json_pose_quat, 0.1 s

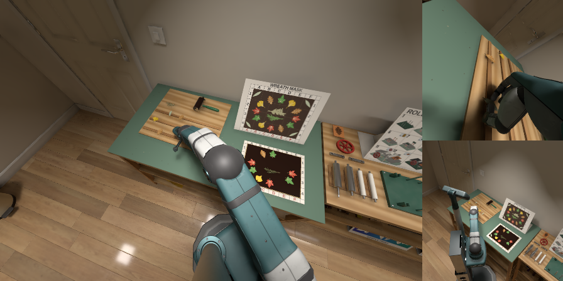R 73 711 13, 14 2 -99, -16 99 0, 3, tips 18 32 106, 19 56 108, 6 43 72. Base. Head 58 60. Camera -25 230 788, 27 42 -87, 85 -53 0
{"arm": {"position": [0.073, 0.711, 0.013], "rotation": [0.071, -0.080, 0.994, 0.004], "gripper": 0.003, "thumb": [0.018, 0.032, 0.106], "index": [0.019, 0.056, 0.108], "middle": [0.006, 0.043, 0.072]}, "base": [0.000, 0.000, 0.000], "head": [1.012, 1.047]}

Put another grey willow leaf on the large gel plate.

{"arm": {"position": [0.084, 0.702, 0.033], "rotation": [0.037, -0.025, 0.999, -0.020], "gripper": 0.002, "index": [0.019, 0.055, 0.107]}, "base": [0.000, 0.000, 0.001], "head": [1.010, 1.047]}
